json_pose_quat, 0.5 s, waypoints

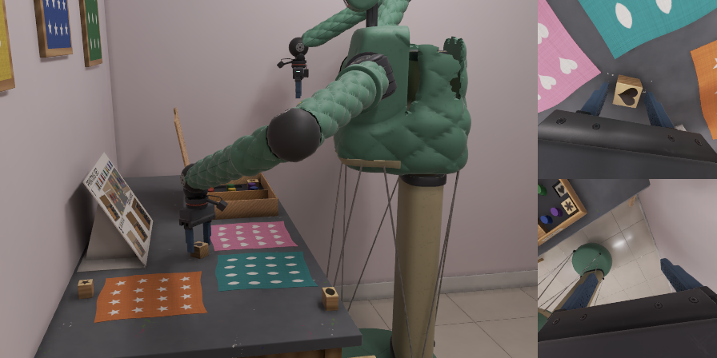R 322 -585 393, 0 0 -100, 0 -100 0, 110. L 584 388 36, 0 0 -100, 49 87 0, 63. Base. Camera 223 1929 635, 9 -97 -24, -100 -9 -1
{"right": {"position": [0.322, -0.585, 0.393], "rotation": [0.001, -1.000, 0.000, 0.001], "gripper": 0.110}, "left": {"position": [0.584, 0.388, 0.036], "rotation": [0.002, -0.255, -0.967, -0.001], "gripper": 0.063}, "base": [0.000, 0.000, 0.000]}

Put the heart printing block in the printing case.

{"right": {"rotation": [0.001, -1.000, 0.000, 0.000]}, "left": {"position": [0.583, 0.388, 0.035], "gripper": 0.031}}
